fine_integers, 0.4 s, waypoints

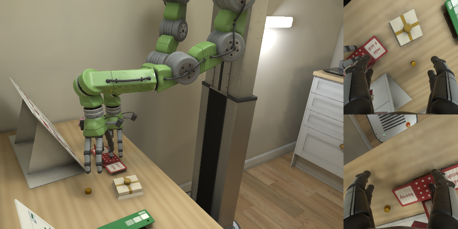R 419 -9 33, -6 -4 -100, 30 95 -6, 126, tips 18 -74 147, 18 74 147, -18 75 146, -18 -74 147. L 528 177 100, -7 12 -99, 51 85 6, 126, tips 18 74 147, 18 -74 147, -18 -74 147, -18 74 147. Base. Camera 725 1002 625, -44 -80 -39, -89 46 6
41915,-878,3283,-4757,-30483,761,12610,1842,-7396,14662,1842,7444,14676,-1842,7466,14644,-1842,-7371,14671,52813,17687,10048,-8076,-29280,-1433,12610,1839,7402,14659,1842,-7406,14655,-1842,-7414,14663,-1842,7423,14687,0,0,0

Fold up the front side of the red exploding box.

41527,-909,4410,-4741,-30416,946,12610,1842,-7381,14668,1842,7489,14661,-1842,7285,14726,-1842,-7362,14675,52900,17713,10071,-8067,-29277,-1436,12610,1842,7402,14656,1842,-7410,14652,-1842,-7425,14655,-1842,7506,14629,16,0,2
